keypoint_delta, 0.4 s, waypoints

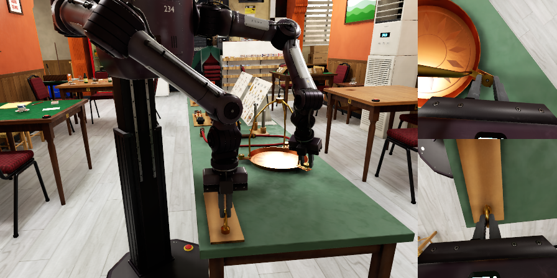R 32 421 668, 0 100 0, 100 0 5, 6. L 372 448 1044, 23 93 29, 79 -1 -61, 23. Base. Camera 492, -1 31 95, 100 3 0

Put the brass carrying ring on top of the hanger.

R500500500507500500494500500 L497500503485501508525500483 B500500500
